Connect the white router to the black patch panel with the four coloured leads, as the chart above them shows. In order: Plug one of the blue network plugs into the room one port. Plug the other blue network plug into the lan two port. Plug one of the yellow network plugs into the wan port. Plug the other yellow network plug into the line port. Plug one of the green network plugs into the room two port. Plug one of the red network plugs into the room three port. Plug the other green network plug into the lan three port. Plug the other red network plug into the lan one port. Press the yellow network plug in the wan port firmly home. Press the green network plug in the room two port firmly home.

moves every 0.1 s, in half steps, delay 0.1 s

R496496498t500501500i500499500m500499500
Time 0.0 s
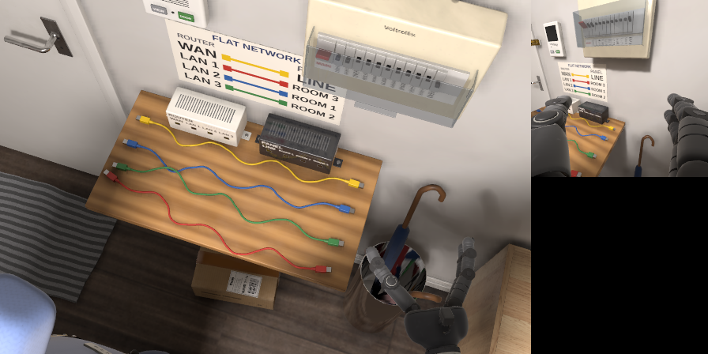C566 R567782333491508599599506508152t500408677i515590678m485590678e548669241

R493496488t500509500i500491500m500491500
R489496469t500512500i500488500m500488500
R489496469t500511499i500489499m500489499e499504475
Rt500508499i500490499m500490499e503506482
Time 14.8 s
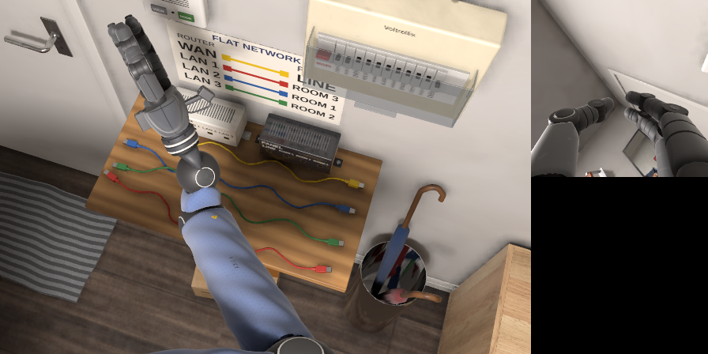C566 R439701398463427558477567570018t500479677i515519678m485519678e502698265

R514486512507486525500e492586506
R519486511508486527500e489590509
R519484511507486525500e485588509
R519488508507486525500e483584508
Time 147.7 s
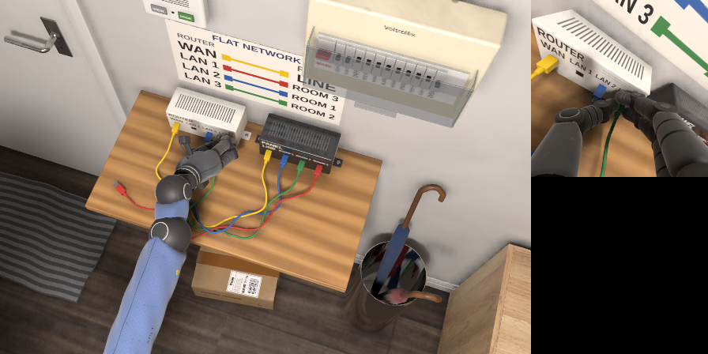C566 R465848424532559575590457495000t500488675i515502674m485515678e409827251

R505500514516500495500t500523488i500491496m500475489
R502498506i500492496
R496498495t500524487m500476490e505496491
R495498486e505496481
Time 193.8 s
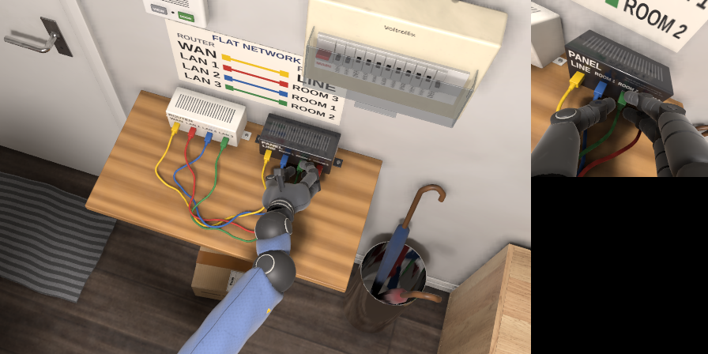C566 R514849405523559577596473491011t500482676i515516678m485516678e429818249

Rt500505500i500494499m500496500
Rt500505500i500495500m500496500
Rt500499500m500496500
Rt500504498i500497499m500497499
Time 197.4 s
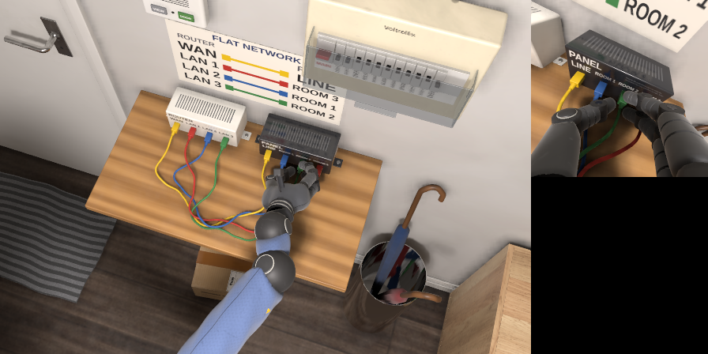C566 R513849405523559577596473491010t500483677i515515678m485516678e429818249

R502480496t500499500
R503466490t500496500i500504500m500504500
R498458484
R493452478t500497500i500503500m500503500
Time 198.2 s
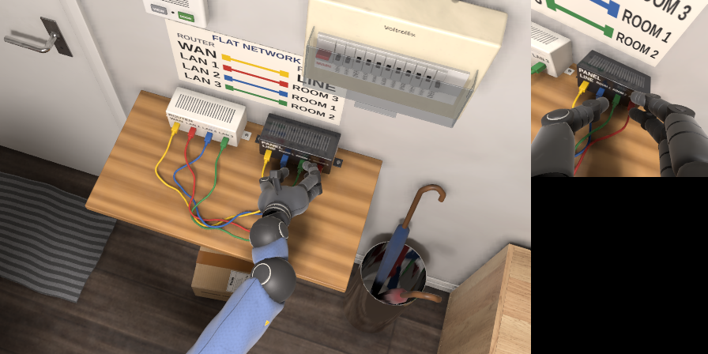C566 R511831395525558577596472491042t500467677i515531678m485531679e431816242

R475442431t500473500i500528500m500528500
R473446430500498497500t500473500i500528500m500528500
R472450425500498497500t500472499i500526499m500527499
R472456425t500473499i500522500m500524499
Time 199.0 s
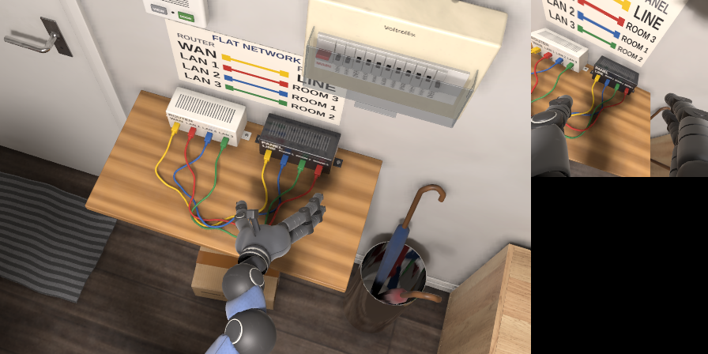C566 R501812367527556578595469490152t500410677i515587679m485588679e425813218

R493494488i500503499
R496496495
hold
hold
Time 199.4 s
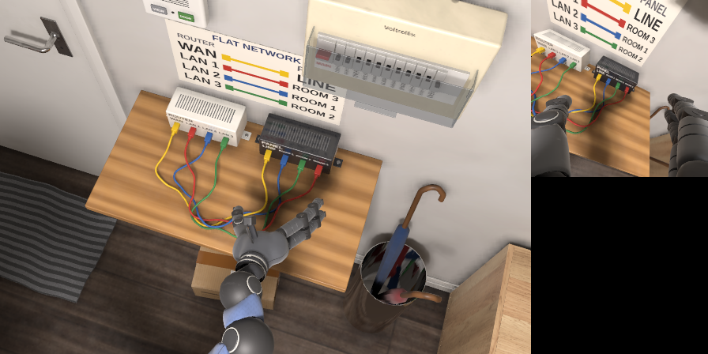C566 R500811364526556579595469490152t500408677i515590678m485591678e424813215

hold
hold
hold
hold
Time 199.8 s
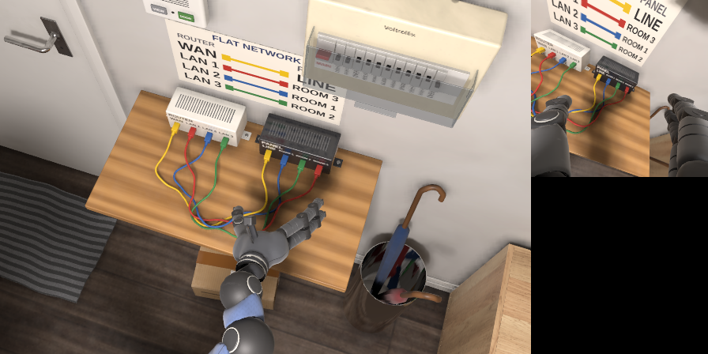C566 R500811364526556579595469490152t500408677i515590678m485591678e424813215

hold
hold
hold
hold
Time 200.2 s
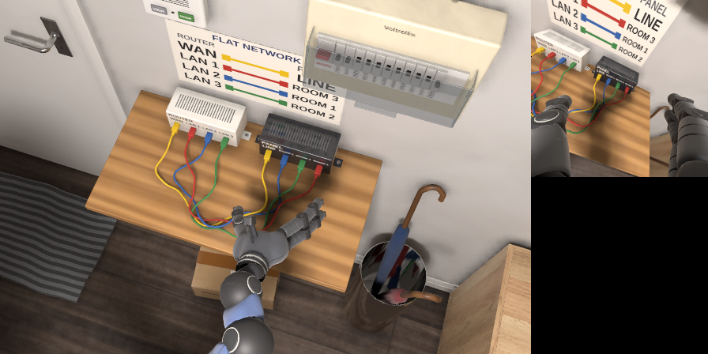C566 R500811364526556579595469490152t500408677i515590678m485591678e424813215

done
